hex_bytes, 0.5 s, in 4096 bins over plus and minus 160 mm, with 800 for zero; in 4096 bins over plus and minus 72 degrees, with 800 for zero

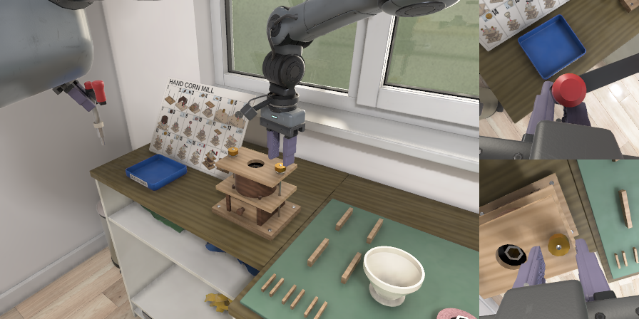R 86 388 707, 0 100 0, 65 -1 -76, 38. L -438 322 929, 57 82 7, 12 0 -99, 15. Base. Camera 1366, -1 49 87, 100 3 0

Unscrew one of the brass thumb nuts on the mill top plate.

7FD7FC9337FE7FE842994800800800800800800FFF800800800
